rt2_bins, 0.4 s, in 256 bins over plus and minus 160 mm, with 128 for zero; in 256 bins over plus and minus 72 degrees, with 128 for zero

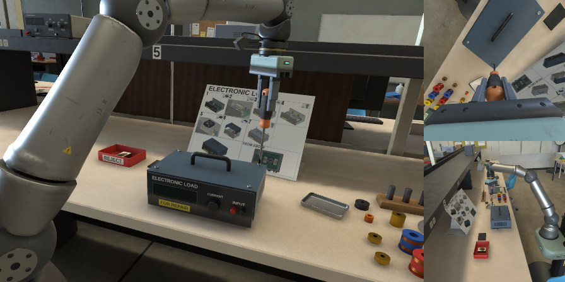R 523 -284 269, 0 0 -100, 71 70 0, 31. Base. Camera -194 -362 388, 91 28 -30, 31 -95 6

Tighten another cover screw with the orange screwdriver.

0 128 128 125 129 128 52 204 128 128 128
